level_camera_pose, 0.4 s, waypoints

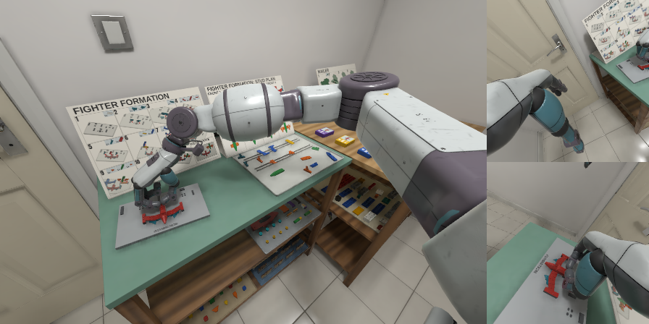R -243 417 365, 1 99 -11, -88 -4 -47, 0, tips 24 48 133, 28 67 136, 9 54 84. L -489 205 24, 0 100 0, 55 0 -83, 119, tips 22 14 152, 30 -130 154, 6 -130 154. Base. Head -34 36. Camera 449, 0 58 81, 100 0 0
R439604341501599489412496453000t500500500i500500500m500500500 L378551256500600500555500417119t500500500i500500500m500500500 B500500500 E500500

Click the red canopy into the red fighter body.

R440605341501599489412496453000t500503498i500497498 E501500
